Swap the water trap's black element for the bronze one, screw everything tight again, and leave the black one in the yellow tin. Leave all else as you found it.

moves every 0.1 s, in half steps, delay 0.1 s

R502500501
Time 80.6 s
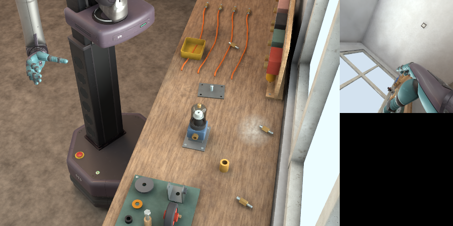C545 R402733533583484447445477420096t515488623i521606624m504606625r487607622l472604602e378663582

B501496502
B505486509
B511472517
B516459525
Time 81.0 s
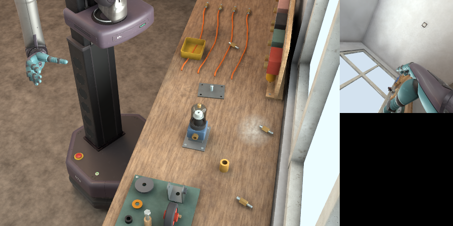C545 R403732531584484449446477419096t515488623i521606624m504606625r487607622l472604602e377664580

B520449531
B523443536
B524441537
B523443536
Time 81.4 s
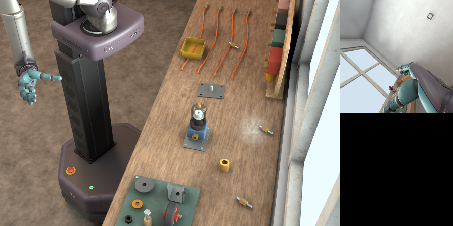C545 R403733507589484456454477414096t515488623i521606624m504606625r487607622l472604602e374664556

B521449532
B517457527
B513468520
B507482512
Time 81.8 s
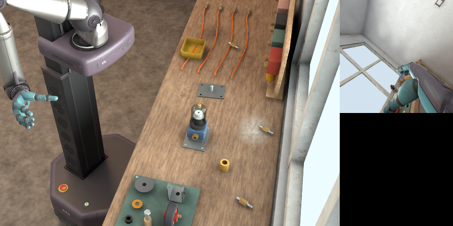C545 R405733484592484465462477410096t515488623i521606624m504606625r487607622l472604602e372663529

hold
hold
hold
hold
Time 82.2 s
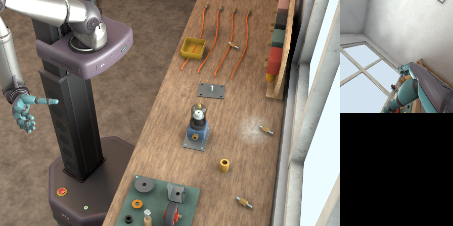C545 R406732482593484466463477410096t515488623i521606624m504606625r487607622l472604602e372663524

hold
hold
hold
hold
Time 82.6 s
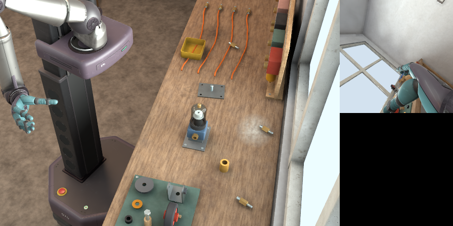C545 R406733482593484466463477410096t515488623i521606624m504606625r487607622l472604602e372664524

E507501
E528506
E561512
E594519
E617524
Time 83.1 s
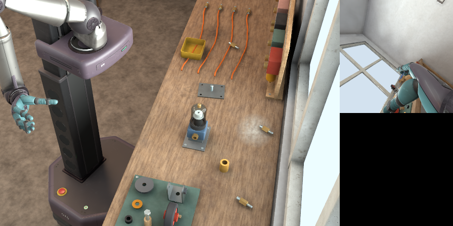C545 R406733482593484466463477410096t515488623i521606624m504606625r487607622l472604602e372664524

E621525
E607522
E576515
hold
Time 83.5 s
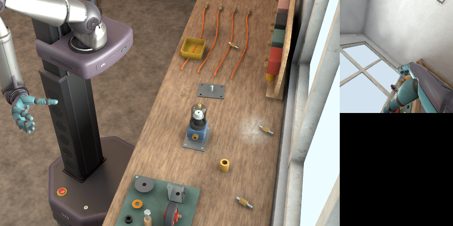C545 R406733482593484466463477410096t515488623i521606624m504606625r487607622l472604602e372664524

hold
hold
hold
hold
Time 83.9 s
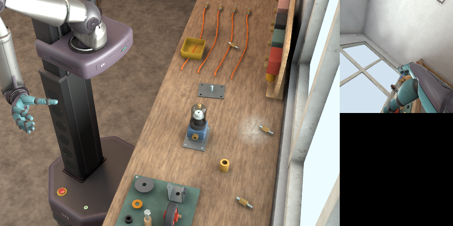C545 R406733482593484466463477410096t515488623i521606624m504606625r487607622l472604602e372664524

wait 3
Ri501500500r500489501l500498501
Ri502500500m501500500r500458494l502476507
Rm502500500r502436467l506446496
Ri502500500m502500500r503448447l507438468
Rr502475456l504462454
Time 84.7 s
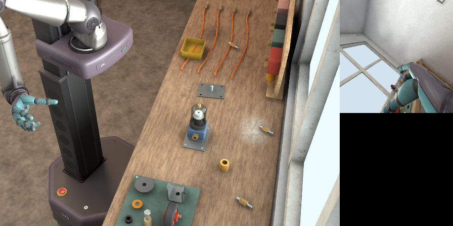C545 R406733482593484466463477410096t515488623i523605624m505606625r488551604l476564606e372664524

Rr501496479l502488462
Rr500500495l500500484
Rt500501500i500499500m500499500r500501495l501500494
R517498502511488503500t500512501i500487501m500488500
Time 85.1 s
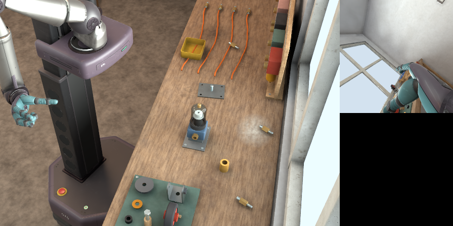C545 R406733482593484466463477410096t515488623i524605624m506606625r490539570l479538561e372664524

R540494503527470508500i500492501
R570490508548450513500t500507501i500494500m500489500
R591486511567434521500t500504500i500497500
R605482516581426528500t500506501m500498500r500500499
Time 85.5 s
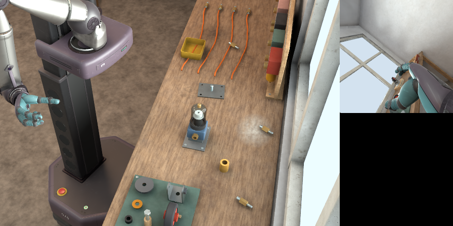C545 R412732482597490478476488403082t515499624i524596625m506595625r490540567l479539559e379657524

R607476517587426536500t500514501i500493501m500496500r500500497l500501498
R607472517589432544500t500505501i500497501r500500499l500501500
R605468518590436550500t500497499i500500499m501500500l500500501
R611466514590442558500t500493499i500502499m500502500r500500501
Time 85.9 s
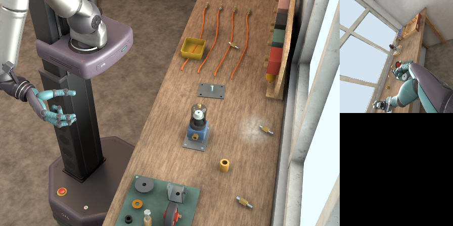C545 R432729487596510526519543412067t515508625i524590626m506590625r490540565l479540558e408637532

R616464513588448565500
R628466512584454574500i500501500m500501500
R637470514580462581500
R648476517570470592500
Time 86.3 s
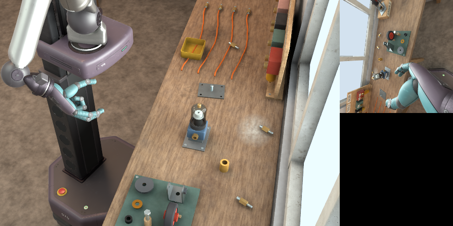C545 R448724490579519558519583448075t515502624i524592625m506592625r490540566l479539560e422632536

R658482521558476603500
R663486528538484612500
R667490535516490617500
R669490541489498616500
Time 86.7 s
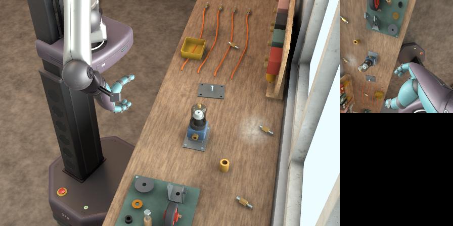C545 R473721493553531579472594482076t515502624i524592625m506592625r490540566l479539560e440634535

R668492547465506611500
R663488553442514599500
R658482558421520583500
R649476562406524562500
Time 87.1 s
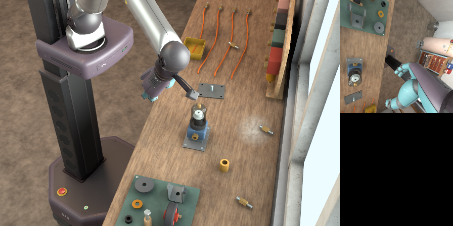C545 R501721500520567572419553474076t515502624i524592625m506592625r490540566l479539560e463640540

R640470567399528541500
R616470562407526523500
R588474550424522510500
R555482532449514502500
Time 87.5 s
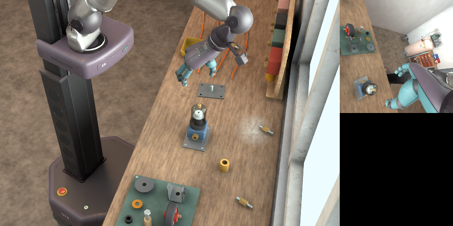C545 R525718508501597523405508470076t515502624i524592625m506592625r490540566l479539560e479644557

R526490514473508500500
hold
hold
hold
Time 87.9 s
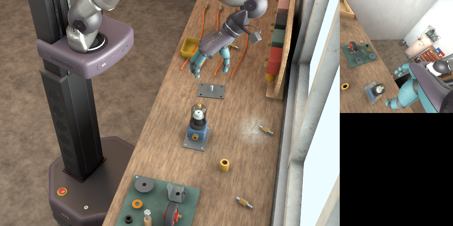C545 R532716511500600500403500476076t515502624i524592625m506592625r490540566l479539560e483646563

hold
hold
hold
R494498499
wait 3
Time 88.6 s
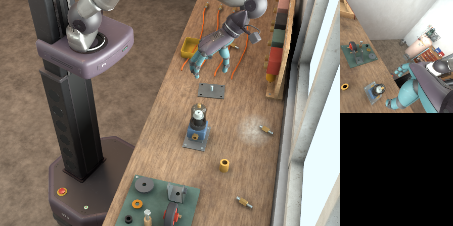C545 R532716511500600500403500476076t515502624i524592625m506592625r490540566l479539560e483646563

hold
R496504499
R496516499e502518500
R496534499e502536500
R498550499e502552500
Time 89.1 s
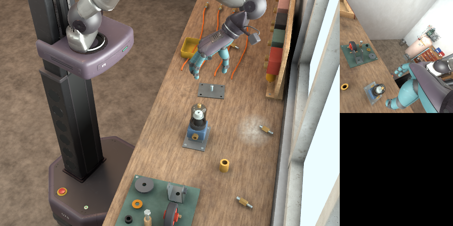C545 R532719511500600500403500476076t515502624i524592625m506592625r490540566l479539560e483648564

R498562500e504556499
R498560499e504554499
R496554499e502552500
R496550499e500552500
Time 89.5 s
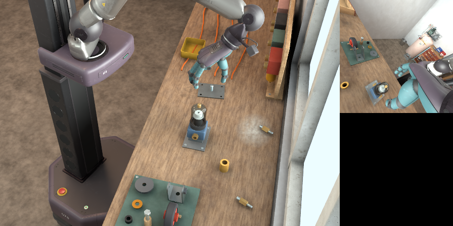C545 R532729511500600500403500475076t515502624i524592625m506592625r490540566l479539560e484657563

R496548501e500552500
R496548501e500552500
R498544500e500552500
R498536499e498550500
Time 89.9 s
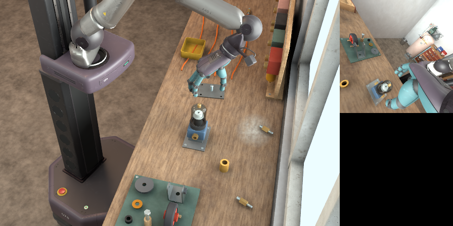C545 R532737511500600500403500475076t515502624i524592625m506592625r490540566l479539560e483666564

R498522499e500536500
hold
hold
hold
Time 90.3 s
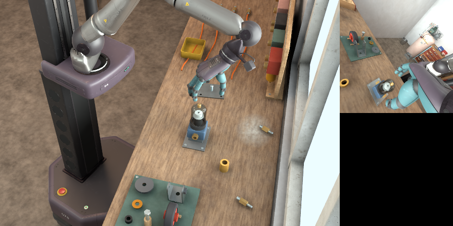C545 R532740511500600500403500476076t515502624i524592625m506592625r490540566l479539560e483670564

hold
R483514504500512500500t500505500i500494500m500495500
R469530508500526498500
R459550510500538498500t500505500m500495500
R459564510500540498500t500504500i500498500
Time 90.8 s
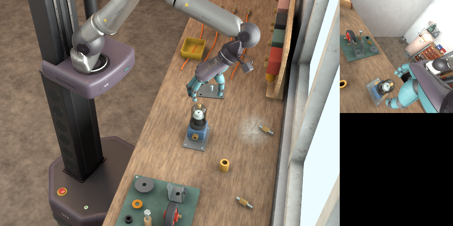C545 R529743512500600500401500484067t515506624i524587625m506588625r490540566l479539560e483670564

R471572507500536500500t500511500i500494500m500495499r500501498l500500498
R482572502500530500500t500501500i500500501m500499500r500501500l501500500
R492562500502522500500t500498500i500501500m500501500r500500501
R496548499502516500500l500500501
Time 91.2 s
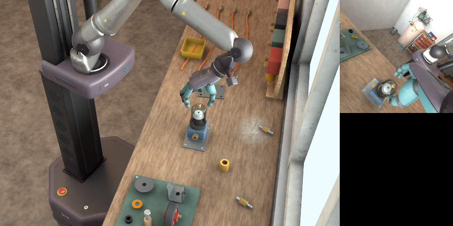C545 R525754513500600499400500503056t515513625i524583625m506584625r490540565l479539559e485671562

R496530501m500501500
R496514501500504500500
hold
hold
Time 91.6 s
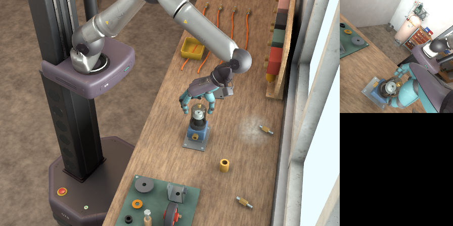C545 R525760513500600500400500510063t515508625i524586625m506586625r490540566l478539560e487674561

hold
Rt500512500i500488500m500488500
hold
Rt500511500i500488500m500488500
Rt500502500i500501500m500501500
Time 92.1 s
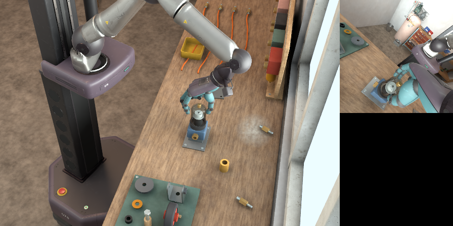C545 R525760513500600500401500510050t515513625i524577625m506578625r490540566l478539560e487674561

R496498499t501515497i499496499m500497498r500501498l501500498
Rt502529493i498490497m499491496r500500497
Rt503535491i498485497m499487496l501500497
Rr500500497
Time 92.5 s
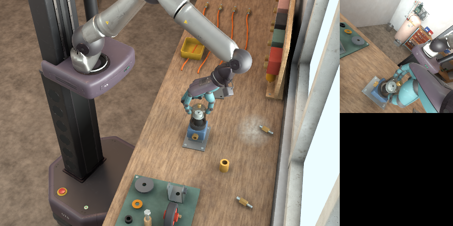C545 R525761513500600500400500510045t515516624i523576625m506575624r490540564l479539558e487674561

Rt503536489i499481496m500484495r500500497l501500497
Rt503537489m500485496r500500497
Rr500500497l500500498
Rr500500497l500500498
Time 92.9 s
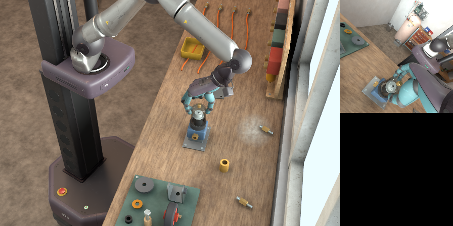C545 R525761513500600500400500510044t515516624i524575625m506574624r490540561l479539555e487674561

hold
Rr500501498l500501498
R496498499500494500500
R496498499500484500500
R496500499500468500500r499501499l500501499
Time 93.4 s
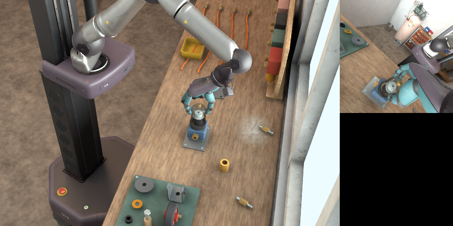C545 R525760513500600500400500509044t515516624i524575625m506574624r490540558l479540552e487674561

R496500499500454500500
R498498499500440500500
R497498497500426500500t497537489r500501499l500501499
R497498497498406500500
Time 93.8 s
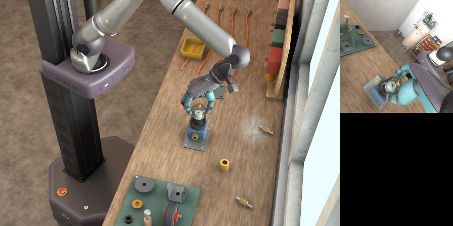C545 R525761514501600500402501482043t520516625i524575625m505573624r490541557l478541552e484670565

R497498497498382500500
R500498498498364500500e414436527
R498498499500354500500
R498498500500350500500
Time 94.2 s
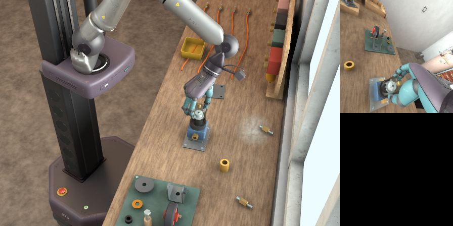C545 R525760513500600500427500431043t515516624i524575625m505574625r490542556l478542551e476663570

R498498500500350500500
R499498502500354500500
R497498503500360498500t501535490r500501499
R497498503500378498500
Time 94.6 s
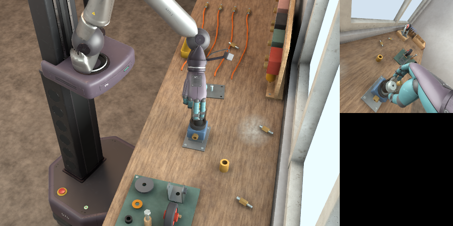C545 R525760513499600501506501400043t515516624i525575625m506574625r490542556l478542551e458654570

R497500503500402498500
R497500503500422498500m501483495
R497500503500434500500
R494500501502438500500
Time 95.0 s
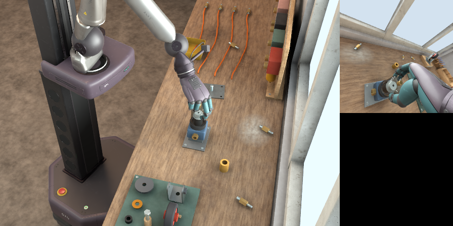C545 R525760513499600500565501424043t513517624i525576625m506575625r490543556l478542551e447651565

R494500501502442500500e458504430
R494500501502440500500t505534490m499482494
R494500501502438500500e454516412
R494500501502434501500
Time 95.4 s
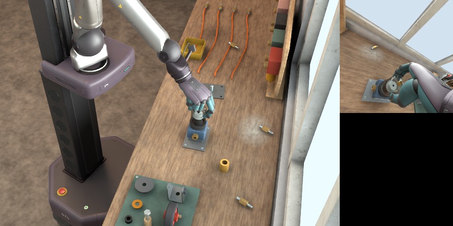C545 R525760513499600499588500452043t512517624i525576625m507576625r490543556l478542551e440651555

R497502503504420501500t506534490e446540381
R497500503504400501500
R495500503504380501500
R495498503504366499500
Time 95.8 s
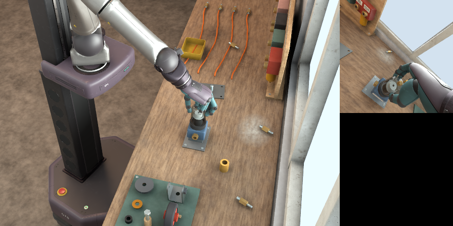C545 R526760513499600499600501495043t514517624i525576625m506575625r490543556l478542551e431657536

R495498503504356499500
R495500503504352501500
R495500503503352503500i497480495
R492500502501352504500
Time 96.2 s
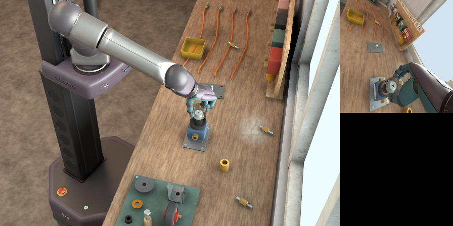C545 R526760513501600499572501570043t514517624i525576625m506575625r490543556l478542551e429675511

R492500502500352502500
R492500502500352502500
R494500501501370504500t506535490
R494500501501398504500
